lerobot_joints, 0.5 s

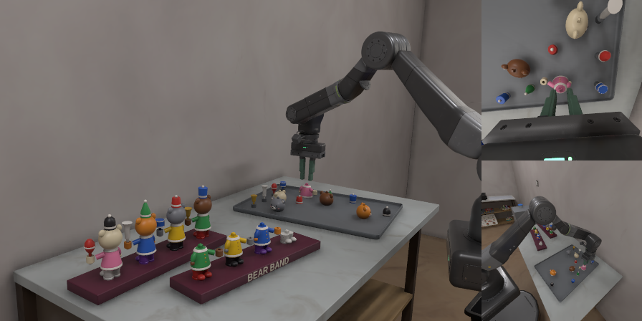R joints 25 60 55 0 65 -107, 623 -338 77, 0 0 -100, 99 -15 0, 20. Torso joints 441. Base. Camera 254 1192 458, 37 -91 -21, -93 -38 2
{"j1.pos": 25.3, "j2.pos": 59.8, "j3.pos": 55.4, "j4.pos": 0.0, "j5.pos": 64.6, "j6.pos": -106.7, "grip.pos": 18, "t1.pos": 441.1, "forward.pos": 0.0, "left.pos": 0.0, "turn_left.pos": 0.0}

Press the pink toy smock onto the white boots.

{"j1.pos": 25.3, "j2.pos": 61.0, "j3.pos": 56.3, "j4.pos": 0.0, "j5.pos": 62.6, "j6.pos": -107.1, "grip.pos": 18, "t1.pos": 441.1, "forward.pos": -0.1, "left.pos": -0.1, "turn_left.pos": 0.0}
